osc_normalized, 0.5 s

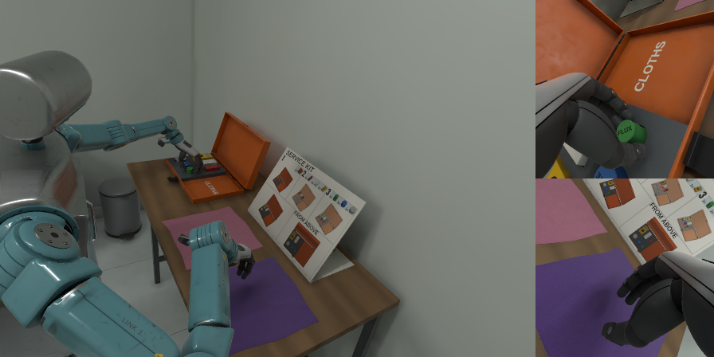R 457 -166 101, 0 0 -100, 93 36 0, 38, tips 15 20 124, 21 74 125, 4 74 125. L 573 557 45, 0 0 -100, -87 49 0, 34, tips 15 -21 124, 22 -70 125, 4 -71 125. Base. Camera 165 -702 730, 49 74 -47, 86 -50 12

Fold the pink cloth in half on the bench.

[0.174, 0.614, -0.074, -0.002, -0.005, -0.295, 0.18, 0.000, 0.000, 0.000, 0.000, 0.000, 0.000, 0.000, 0.000, 0.000, -0.052, -0.256, 0.295, 0.006, 0.002, 0.110, 0.16, -0.001, -0.008, 0.000, -0.006, -0.003, 0.000, 0.000, 0.000, 0.000, 0.000, 0.000, 0.000]
